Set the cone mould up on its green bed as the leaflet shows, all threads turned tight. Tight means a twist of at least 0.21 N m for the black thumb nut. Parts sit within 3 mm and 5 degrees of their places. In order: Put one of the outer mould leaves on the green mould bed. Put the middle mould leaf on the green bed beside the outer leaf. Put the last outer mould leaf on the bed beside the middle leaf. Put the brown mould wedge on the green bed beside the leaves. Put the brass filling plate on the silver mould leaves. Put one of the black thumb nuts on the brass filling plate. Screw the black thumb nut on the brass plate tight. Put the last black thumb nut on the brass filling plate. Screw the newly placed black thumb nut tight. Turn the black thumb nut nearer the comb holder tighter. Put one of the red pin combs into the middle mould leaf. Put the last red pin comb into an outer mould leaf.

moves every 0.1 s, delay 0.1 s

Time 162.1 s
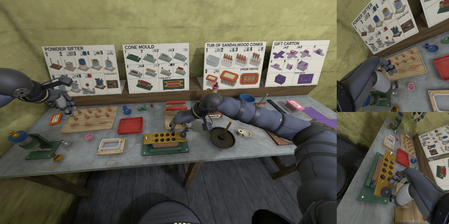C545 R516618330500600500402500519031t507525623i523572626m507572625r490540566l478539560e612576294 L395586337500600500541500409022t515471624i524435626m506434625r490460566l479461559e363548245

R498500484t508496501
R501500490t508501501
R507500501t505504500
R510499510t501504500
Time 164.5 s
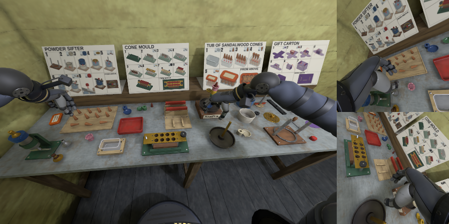C545 R557597343499600500426499567055t515512625i523582626m507582625r490540566l478539560e630562272 L395586337500600501541501409022t515471624i524435626m506434625r490460566l479461559e363548245

R550508520500519500500
R550507521500520499500
R550507521500520499500
R550508521500519500500
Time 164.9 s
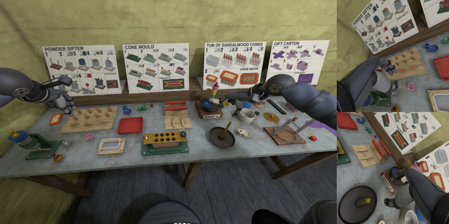C545 R578601351499600500449500586055t515512625i523582626m507582625r490540566l478539560e633560264 L395586337500600501541501409022t515471624i524435626m506434625r490460566l479461559e363548245

R550508520500519500500e503494494
R550508521501519499500e501496497
R549507521501520499500
R549508520500520499500
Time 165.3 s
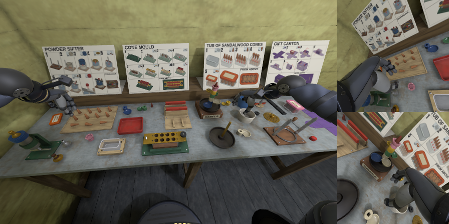C545 R600604360499600500475500597055t515512625i523582626m507582625r490540566l478539560e634559262 L395586337500600501541501409022t515471624i524435626m506434625r490460566l479461559e363548245

R549507521500519500500
R549508521500519500500
R550509521500520499500
R549511520500520499500
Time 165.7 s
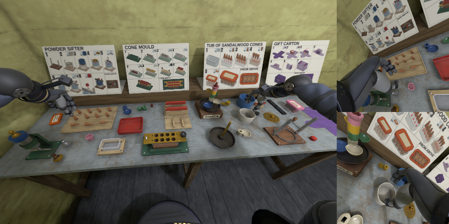C545 R622608369499600500504500600055t515512625i523582626m507582625r490540566l478539560e633561265 L395586337500600501541501409022t515471624i524435626m506434625r490460566l479461559e363548245

R548514520500519499500
R545519520500519499500
R541524518500518499500
R531529514501514499500
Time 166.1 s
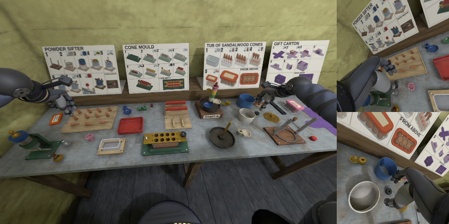C545 R642614377499600499532501595055t515512625i523582626m507582625r490540566l478539560e630564273 L395586337500600501541501409022t515471624i524435626m506434625r490460566l479461559e363548245

R519532509501510499500e491508515
R509529504
R503521502
R499512501
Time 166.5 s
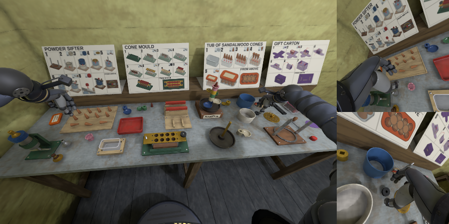C545 R650626380500600500543500590055t515512625i523582626m507582625r490540566l478539560e626568279 L395586337500600501541501409022t515471624i524435626m506434625r490460566l479461559e363548245

R499505500500500500500
hold
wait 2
R500503499t500506500i500495500m500495500
R500507497
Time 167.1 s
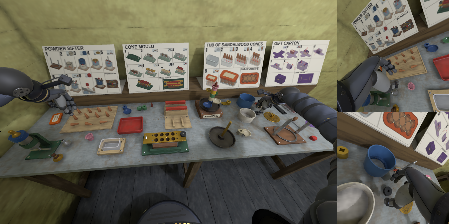C545 R649629380500600500543500590055t515512625i523582626m507582625r490540566l478539560e625569280 L395586337500600501541501409022t515471624i524435626m506434625r490460566l479461559e363548245

R499510497t500506500i500495500m500495500
R500510498t500504500i500495500m500495500
R500508500t499504500i500495500m500495500
R500506500t499504500i500494500m500495500
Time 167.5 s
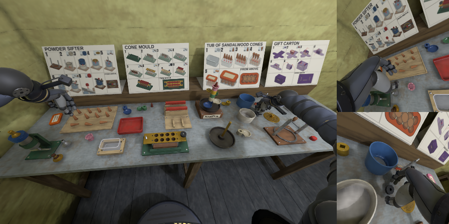C545 R649632379500600500543500590043t516518625i523576626m507576625r490540566l478539560e625570280 L395586337500600501541501409022t515471624i524435626m506434625r490460566l479461559e363548245

Rt500505500i500494500m500495500
Rt500505500i500494500m500495500
R500500500t500505500i500494500m500495500
Rt500506500i500494500m500495500
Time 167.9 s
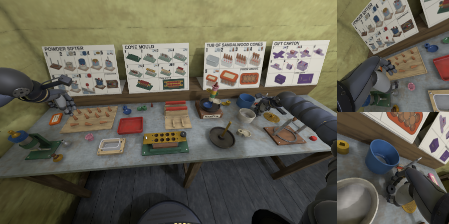C545 R649634379500600500543500590030t515523625i523569626m507569625r490540566l478539560e625571280 L395586337500600501541501409022t515471624i524435626m506434625r490460566l479461559e363548245

Rt500506500i500494500m500495500
Rt500501499i500499499m500495500
Rt500506498i500496499m500498499l500500499
Rt501513496i499494498m499496498r500500498l501500498
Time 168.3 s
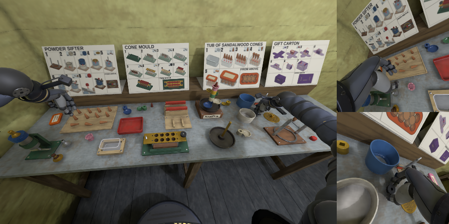C545 R649634380500600500543500590024t515525625i524564626m507565626r490540566l478539560e625571280 L395586337500600501541501409022t515471624i524435626m506434625r490460566l479461559e363548245

Rt502518495i499492498m499495497r500500497l501500497
Rt502514497i499493498m499495498
R500498500m500495498r500500497l501500497
R500490500r500500497
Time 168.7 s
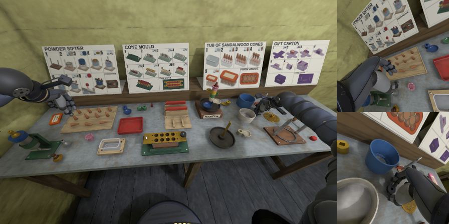C545 R649634379500600500543500590022t515527624i524564626m506564625r490540563l479539557e625571280 L395586337500600501541501409022t515471624i524435626m506434625r490460566l479461559e363548245

R500481500t501513497l501500498
R500470500r500500497l500500498
R499461500
R498453500500497500500r500501497l500500498
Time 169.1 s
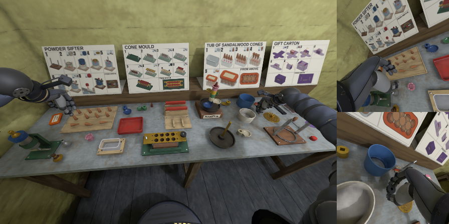C545 R649627379500600500543500590022t515527624i524564626m506564625r490540560l479539555e626568279 L395586337500600501541501409022t515471624i524435626m506434625r490460566l479461559e363548245

R498448499500492499500
R493446497500484500500
R486448495499478500500r499501499l500501499
R476453492500476500500t501514497i499492498
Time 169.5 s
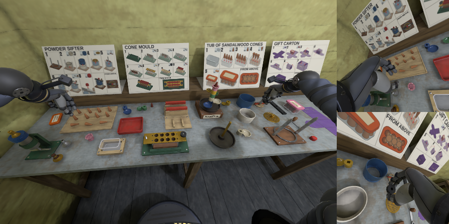C545 R648605379500600500532500595022t515527624i524564626m506564625r491541557l479539553e628562277 L395586337500600501541500409022t515471624i524435626m506434625r490460566l479461559e363548245

R466460490500475500500t502516496i499491498m500494498r499501499l500501499e505487492
R457472486499475500500t502518495i498490497m500493497r500501499l500501499
R451483484499475501500
R448494484500475501500r500501499l500501499
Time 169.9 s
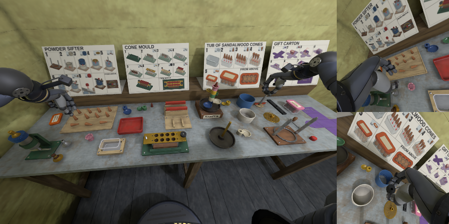C545 R634588375501600500496500600022t515528624i524564626m506564625r490542556l478541551e630558274 L395586337500600501541501409022t515471624i524435626m506434625r490460566l479461559e363548245

R447501483500475501500
R446505483499475501500
R446506483499475500500
R446506483499475500500
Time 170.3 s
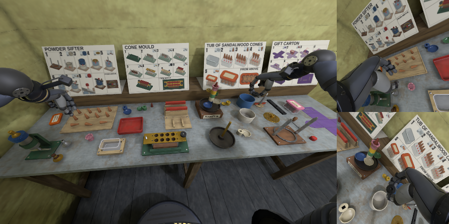C545 R612587368501600500460500592021t515527624i523564626m506564625r490543556l478542551e631558270 L395586337500600501541500409022t515471624i524435626m506434625r490460566l479461559e363548245

R446506483499475501500
R447506483499475501500
R447506483499475501500e494501513
R446505483499476501500
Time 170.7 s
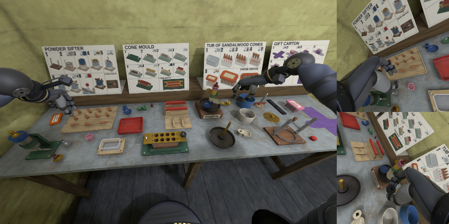C545 R589589361501600500429501570021t515527624i523564626m506564625r490543556l478542551e630560273 L395586337500600501541501409022t515471624i524435626m506434625r490460566l479461559e363548245

R446504484500476501500
R446505483500475501500t502515496i499491497m500495498
R447505483500475500500t502513496i499492497
R447505483499475500500t501513497i499492498m500496499
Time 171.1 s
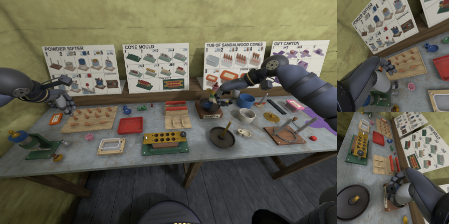C545 R566591354501600500408501540021t515527624i523564626m507564625r490543556l478542551e626562280 L395586337500600501541501409022t515471624i524435626m506434625r490460566l479461559e363548245

R447505483499475500500
R447505483500476500500
R447505483500476501500e473504529
R448504483499475501500
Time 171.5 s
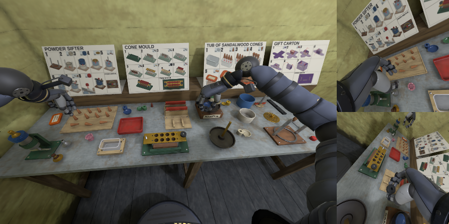C545 R543594347501600500400501504022t515527625i524564626m507565625r490543556l478542551e617566292 L395586337500600501541501409022t515471624i524435626m506434625r490460566l479461559e363548245

R448504484500475500500
R447505483500475500500
R447504483500476500500
R447504483500476501500
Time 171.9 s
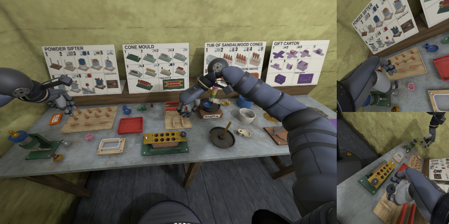C545 R520596340501600500406501467022t515527625i524564626m507565625r490543556l478542551e602568305 L395586337500600501541501409022t515471624i524435626m506434625r490460566l479461559e363548245

R447505483500476501500t502514496i499491497m499494497e449501524
R447506483500475500500t502516496i499490497e446499521
R448507483500475500500t503518495m499493497e444499517
R449511483500476500500i498490497
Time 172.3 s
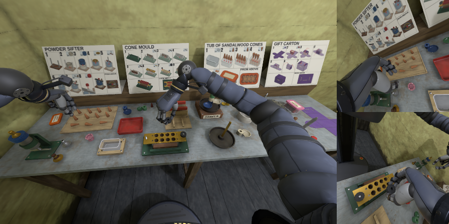C545 R498598333501600500424501436021t515527625i524564626m506564625r490543556l478542551e580569316 L395586337500600501541501409022t515471624i524435626m506434625r490460566l479461559e363548245

R452514484500477500500
R460520487500480500500
R471525490500485501500
R485525495500492501500
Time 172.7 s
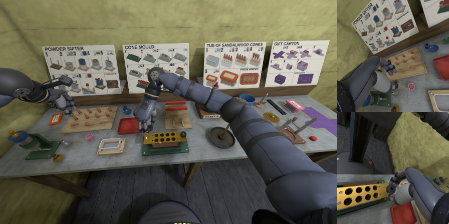C545 R477604326501600500449500414021t515527625i523564626m506564625r490543556l478542551e556571319 L395586337500600501541501409022t515471624i524435626m506434625r490460566l479461559e363548245

R495521498
R500512500
hold
R500500500
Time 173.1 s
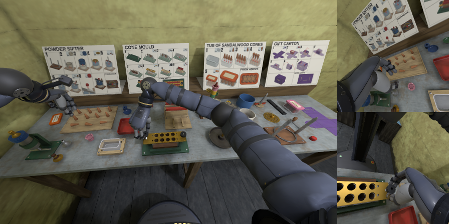C545 R473613325500600500456500410021t515527625i523564626m506564625r490543556l478542551e551575318 L395586337500600501541501409022t515471624i524435626m506434625r490460566l479461559e363548245

hold
hold
hold
hold
R500499498500499499500t501518495
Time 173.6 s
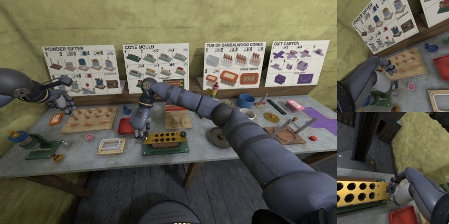C545 R473613325500600500456500410021t515527625i523564626m506564625r490543556l478542551e551575318 L395586337500600501541501409022t515471624i524435626m506434625r490460566l479461559e363548245

hold
R500500499
R501503499t501513497i499492498m501497499
R501505499
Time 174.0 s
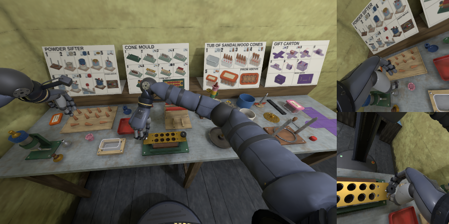C545 R473613324501600500456500410021t514527625i523564626m506564625r490543556l478542551e551575318 L395586337500600501541500409022t515471624i524435626m506434625r490460566l479461559e363548245

R500505500
R500505500
R500505500
R500505500
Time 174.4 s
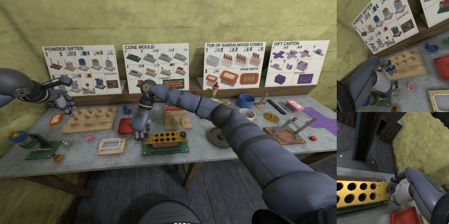C545 R473616324501600500456500410022t514527625i524564626m507565625r490543556l478542551e551576318 L395586337500600501541501409022t515471624i524435626m506434625r490460566l479461559e363548245

R500505500
hold
R500502500t502514496i499491497m500495498
Rt502515496
Rt502517495i498490497m499494498
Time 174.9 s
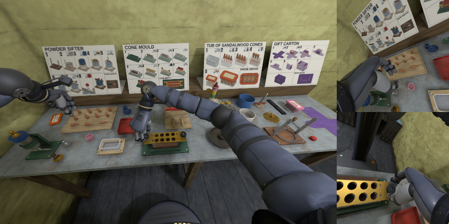C545 R473617324501600500456500410022t514527625i524564625m507564625r490543556l478542551e551577318 L395586337500600501541501409022t515471624i524435626m506434625r490460566l479461559e363548245

Rt503518495i498490497
hold
R500500500
hold
hold
hold
R500500500
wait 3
Rt502513497i499492498m500496499
Rt501504499i500498499m500499499
R500501500t500499500i500501500m500501500
Rt500498500i500502500m500502500
Rt500497500i500503500m500503500
Rt500496500i500505500m500505500r500500501
Ri500505500r500499502l500499501
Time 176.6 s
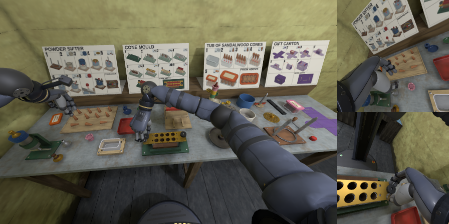C545 R473617324501600500456500410026t514525625i524566626m506567625r490543556l478542551e551577318 L395586337500600501541501409022t515471624i524435626m506434625r490460566l479461559e363548245

Rr500498506l501498505
Rt501500500r500499504l500499504
Rr500499506l501499506
Rr500499505
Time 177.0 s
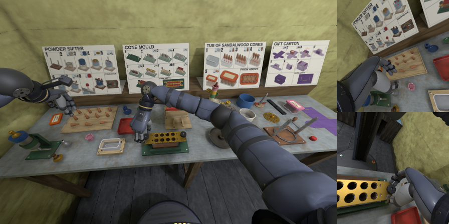C545 R473617324501600500456500410034t514522625i524571626m506571625r490541560l478540554e551577318 L395586337500600501541501409022t515471624i524435626m506434625r490460566l479461559e363548245

Rl501499504
Rr500500502l500500502
Rr500500501
hold
hold
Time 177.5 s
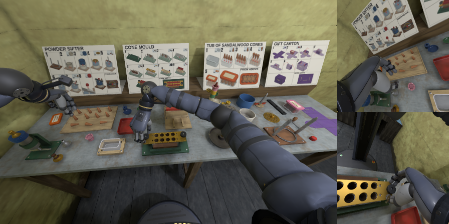C545 R473617324501600500456500410033t515522625i524571626m506571625r490540566l478539559e551577318 L395586337500600501541501409022t515471624i524435626m506434625r490460566l479461559e363548245

R500500498501500501500
R499500496
R500500495500500501500
R502500494
R505500490
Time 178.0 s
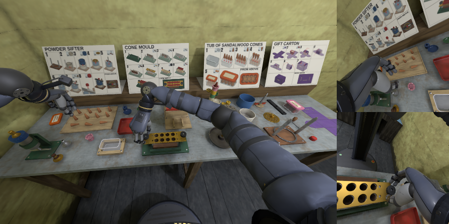C545 R473617323500600501456501410035t515521625i524571626m506571625r490540566l478539559e552578318 L395586337500600501541501409022t515471624i524435626m506434625r490460566l479461559e363548245

R506500485
R501500482t501504500
R494500482t501506499
R486500487t500508499
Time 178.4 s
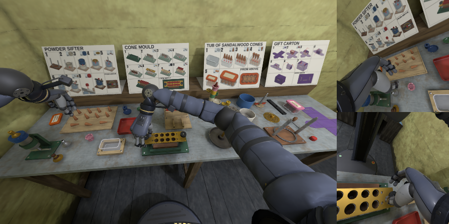C545 R474617318500600501456500410039t516517625i524571626m506571625r490540566l478539559e555579317 L395586337500600500541500409022t515471624i524435626m506434625r490460566l479461559e362548245

R480501495t497509499
R480500505t493508499
R484501515t490503499
R495501521t489496500
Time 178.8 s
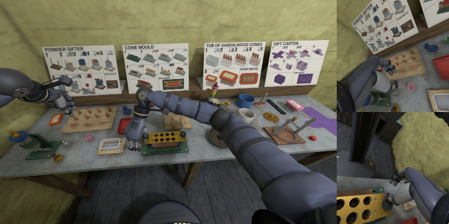C545 R468617315500600500456500410026t522530624i524571626m506571625r490540566l478539559e549580317 L395586337500600501541501409022t515471624i524435626m506434625r490460566l479461559e362548246

R506502521t492492501
R515502515t496489502
R520502506t500488502e517499502
R519501495t504489502
